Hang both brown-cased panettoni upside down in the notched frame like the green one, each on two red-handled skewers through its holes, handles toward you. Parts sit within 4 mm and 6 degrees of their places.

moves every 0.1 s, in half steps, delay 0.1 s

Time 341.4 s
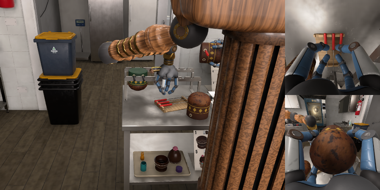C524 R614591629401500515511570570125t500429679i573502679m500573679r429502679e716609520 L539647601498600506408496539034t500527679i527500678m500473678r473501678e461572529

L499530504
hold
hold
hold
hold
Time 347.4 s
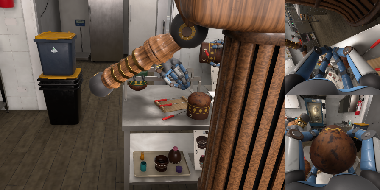C524 R614591629401500515511570570125t500429679i573502679m499573679r429502679e716609520 L558618551565565461424555466008t500514679i514500679m500486679r486500679e455597495

L488500504520510521500i511500500
L486498503522512524500t500504499
L486498503521512526500
L485500504521512526500
L485500504522512524500
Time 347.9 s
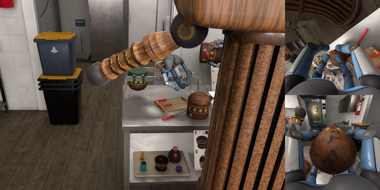C524 R614592629401500515511570570125t500429679i573502679m499573679r429502679e716609520 L554619553545584468411542484033t500527679i527500678m500474679r474500679e451588502

L486500503522512524500
L487500501523512527500
L486502500523512527500e496454536
L484502502521512526500e492438538
L483516503522512524500e488426536
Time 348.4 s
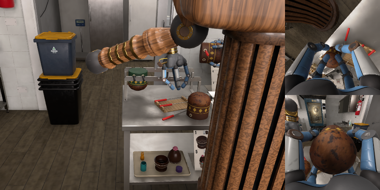C524 R614592629401500515511570570125t500429679i573502679m499573679r429502679e716609520 L549620555520597484402520502034t500527679i527500679m500474679r474500679e449576511

L481536504522512524500e493440529
L481560504517510518500
L481582507512508511500
L483594508508504506500
L486596507507502504500
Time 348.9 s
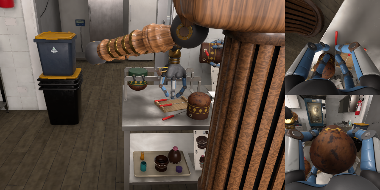C524 R614592629401500515511570570125t500429679i573502679m499573679r429502679e716609520 L543634557502600497401503513034t500527679i527500679m500474679r473500679e448568515

L491590506
L496582509
L499566509
L499546504
L502524501
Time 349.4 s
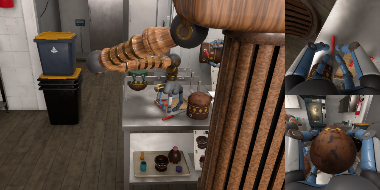C524 R614592629401500515511570570125t500429679i573502679m499573679r429502679e716609520 L541659561500600499401500514034t500527679i527500679m500474679r473500679e450578511

hold
hold
L499498497
hold
L499504497
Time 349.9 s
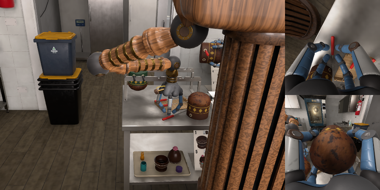C524 R614592628401500515511570570125t500429679i573502679m499573679r429502679e716609520 L541661561500600500401500513034t500527679i527500679m500474679r473500679e450579510

L499518497
L501530498
L500532500
L498530499
L499526497
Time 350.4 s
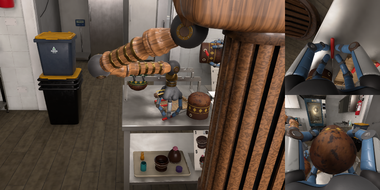C524 R614592629401500515511570570125t500429679i573502679m499573679r429502679e716609520 L541668561500600500401500513034t500527679i527500679m500474679r473500679e451581510

L501518498
L499508497
hold
hold
Lt500497500i497500500m500503500r503500500
Lt500496500i496500500m500505500r504500500
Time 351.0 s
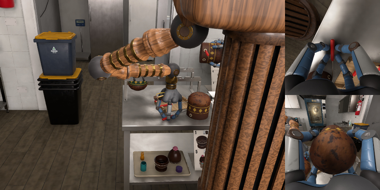C524 R614592628401500515511570570125t500429679i573502679m499573679r429502679e716609520 L541670561500600500401500513033t500527678i527500678m500474679r474500679e452583509

Lr504500500
Lt500496500i496500500m500504500r504500500
Lt500496500i496500500m500504500r504500500
Li496500500m500504500r504500500
Lt500501500i499500500m500499500r499500500
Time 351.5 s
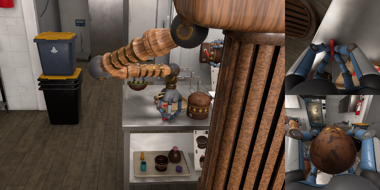C524 R614592628401500515511570570125t500429679i573502679m499573679r429502679e716609520 L541670561500600500401500513022t500521679i522500679m500479679r479500679e452583509

Lt500498498i496500497m500505497r505500497
Lt500494497i491500495m499510495r510499495
Lt500490495i487500493m499515492r515499492
L499500497i488501494m499513493r513499493
L499490497i490503495r511498494
L498478499m497510495r509496496
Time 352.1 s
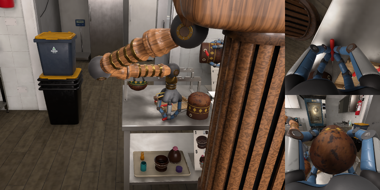C524 R614592629401500515511570570125t500429679i573502679m499573679r429502679e716609520 L541671561500600500401500513016t500518677i517498676m502483677r483502676e452583509

L497468501i493505496m496507496r506495497e497480512
L499466502t500496498i493506496m495508496r507495496
L500470500r507494496
L498478499
L498488499
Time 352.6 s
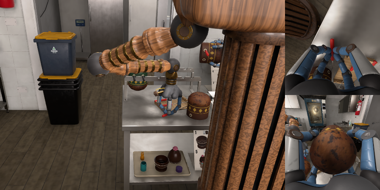C524 R614592629401500515511570570125t500429679i573502679m499573679r429502679e716609520 L541663562500600500401500513011t500516676i516498676m503485676r485503676e451579510

Li493507496m494508495r507493496
hold
hold
Li493508496m493508496r507492496
hold
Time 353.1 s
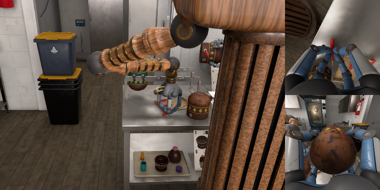C524 R614592629401500515511570570125t500429679i573502679m499573679r429502679e716609520 L540662562500600500401500513011t500516676i516498676m503485676r485503676e450579511

hold
Li492509496m492508495r507491496
hold
hold
L507498519500506500500i492501495m497509495r508498495
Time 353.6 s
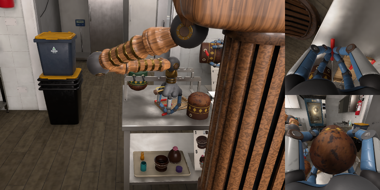C524 R614592629401500515511570570125t500429679i573502679m499573679r429502679e716609520 L541662562500600500401500513011t500516676i516499676m503485676r485502676e450579511

L512498544499514502500
L513498559501518503500
L514498565501520503500
L515498568499522502500i492503495r508496496
L516498563499520502500
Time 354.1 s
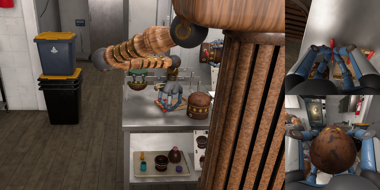C524 R614592629401500515511570570125t500429679i573502679m499573679r429502679e716609520 L543662574499600499403499526011t500516676i516498676m503485676r485503676e456576521

L511506545502514501500
L507512526502508501500
L502516511502504501500i492504495
L501516503
L499510497
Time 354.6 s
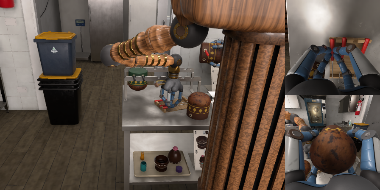C524 R614592629401500515511570570125t500429679i573502679m499573679r429502679e716609520 L546665586497600498407498537011t500516676i516498676m503485676r486503676e463574529

L499502497501500498500
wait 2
L499500497t500498499i496502498m498504498r504498498
Lt500501500i500500501m500501500r501500500
Li501500500m500499500r499500500
Lt500502500i502500500m500498500r498500500
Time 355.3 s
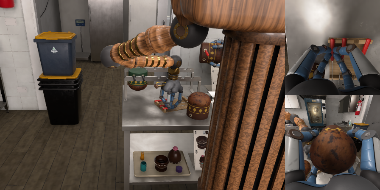C524 R614592629401500515511570570125t500429679i573502679m499573679r429502679e716609520 L546666586497600499407498538012t500517676i517498676m504485676r485503676e463575529

Lt500502500i503500500m500497500r497500500
Lt500503500i504500500m499496500r496500500
Lt500508501i507501501m498491501r491498501
Lt500510503i507501502m497491502r491498502
L499498497t500509503i506502502
Lt500503502r496498502
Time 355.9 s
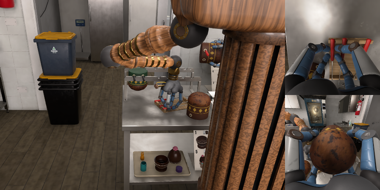C524 R614592629401500515511570570125t500429679i573502679m499573679r429502679e716609520 L546666586497600499407498538030t500526678i524499677m501476677r477502677e463575529

L499498497502500501500i502501501m499498501
L501500496504500501500r498499501
L502502497507502500500
L502502497509502501500
L501502496509500501500
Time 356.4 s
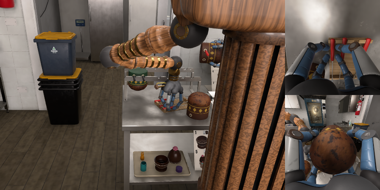C524 R614592629401500515511570570125t500429679i573502679m499573679r429502679e716609520 L546667586497600503408496538034t500527679i526500679m500473678r473500678e462576528

L501502496507500500500
L501502496507502500500
L501502496507502500500i501500500
L499502497504500501500
hold
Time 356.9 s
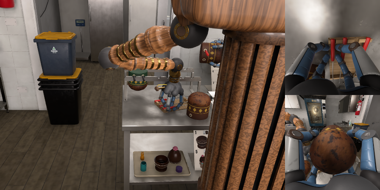C524 R614592629401500515511570570125t500429679i573502679m499573679r429502679e716609520 L546668585497600509408493539034t500527679i526500679m500473678r473500679e461577526

L501498498
hold
hold
Lt500495500i496500500m500504500r504500500
hold
Lt500495500i496500500m500504500r505500500
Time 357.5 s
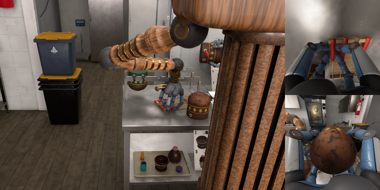C524 R614592629401500515511570570125t500429679i573502679m499573679r429502679e716609520 L546668585496600509408493538033t500526679i527500679m500474679r473500679e461577526

Lt500500499i495500500m500504500r505500500
Lt500501500i495500500m500504500r505500500
Li495500500m500505500r501500500
Lt500498500i498500499m500502499r503500499
Lt500495498i495500497m500505497r507499497
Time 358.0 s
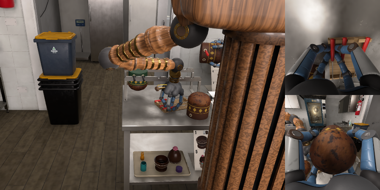C524 R614592629401500515511570570125t500429679i573502679m499573679r429502679e716609520 L546668585496600509408493538025t500524679i521500679m500479679r478501680e461577526

L499486497e500488507
Ri492500500 L499464497i495501497r506499497
L499438497m498504498
L499418497497498498500t500498499
L499404497494496498500
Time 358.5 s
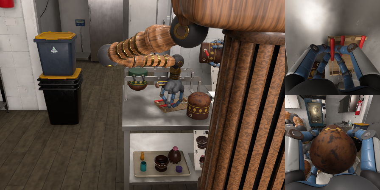C524 R614592629401500515511570570125t500429679i573502679m500573679r429502679e716609520 L546661585497599510408493538021t500522678i520499678m502480678r480501679e459573527

L501398496491494496500r505498497
L503404488487490491500e492464509
L505418474480486487500e490476501
Ri492501500 L507440464475484483500e489496491
L509464458474482481500
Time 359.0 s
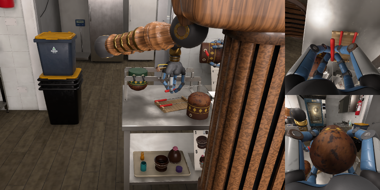C524 R614592629401500515511570570125t500429679i573502679m500573679r430502679e716609520 L547637583502600502405501532021t500522678i519499678m501481678r480501678e456563528

Ri492501499 L508480455476482479500
L508484455474482481500
L508484455473482479500
L509484453473480479500i497502498r505497498
L509484453476480479500
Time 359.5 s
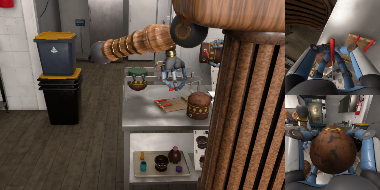C524 R614591628401500515511570570125t500429679i573502679m500573679r429502679e716609520 L550628570523595479404526511021t500522678i519499678m501481678r480501678e452570520

L509484453476482479500e491532463
Rm499486499 L508484455476482479500
L510484456474482481500
L512484457476482479500
L514482461477482477500
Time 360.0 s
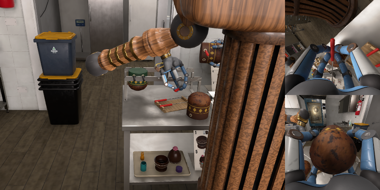C524 R614591628401500515511570570125t500429679i573502679m499573679r429502679e716609520 L554623557546582465411544485021t500522678i520499678m501481678r480501678e449580508

L518480469478482476500
L524476478481482475500
L529474486483482474500i497502499m497504498r505496497
L532472492484482473500e517544468
L534470496486482471500e519546467
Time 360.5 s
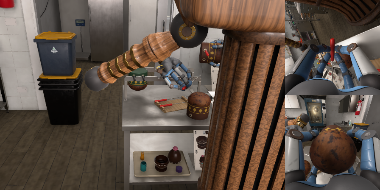C524 R614591628401500515511570570125t500429679i573502679m499573679r429502679e716609520 L560617550569561462428557461021t500522678i520499678m501481678r480501678e451592494

Ri493502500 L537470496488482471500e526550464
L537470496488482471500
L537470496486480471500
L539470499487480472500
L544472503490482472500
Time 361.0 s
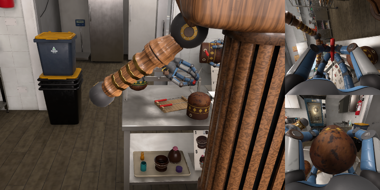C524 R614591629401500515511570570125t500429679i573502679m499573679r429502679e716609520 L571608550589535470454567442021t500522678i520499678m501480678r480501678e458606483

L550474504492484473500
Rr512502499 L552476508493484474500e549546477
Ri492501500 L547480509494486479500
L537486506496490485500
Rm500486499r513502499 L522492503499492490500
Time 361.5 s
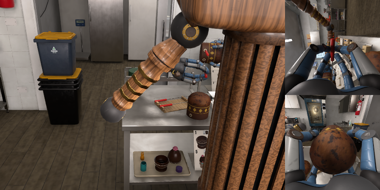C524 R614592629401500515511570570125t500429679i573502679m499573679r429502679e716609520 L585600553598511482480570432021t500522678i520499678m501480678r480501678e470619475

L509496501501496496500
hold
Lm496503498
hold
hold
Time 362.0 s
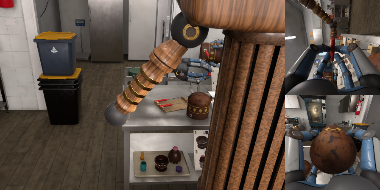C524 R614592629401500515511570570125t500429679i573502679m499573679r429502679e716609520 L588599554599506485485571431021t500522678i520499678m501480678r480501678e474622474

Ri492501499 L500502507500498500500
L502504518
L504502522498498499500
L504498522
L503498524
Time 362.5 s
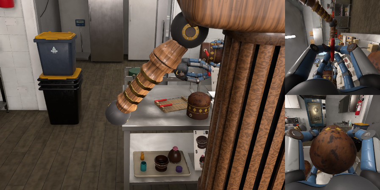C524 R614592629401500515511570570125t500429679i573502679m499573679r429502679e716609520 L588600558599506486486570430022t500521678i520499678m501480678r480501678e475622477

L503498528
L507498543e501486549
L509498562e502480566
L513498578e507478579
L514498587e513474585
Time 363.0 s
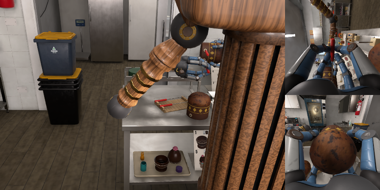C524 R614591628401500515511570570125t500429679i573502679m499573679r429502679e716609520 L590600570599506486486570430022t500521678i520499678m501480678r480501678e475619488

L515498589e517470586
L515498589e519468583
L513498585e522468579
L513496578e523468570
L511496560
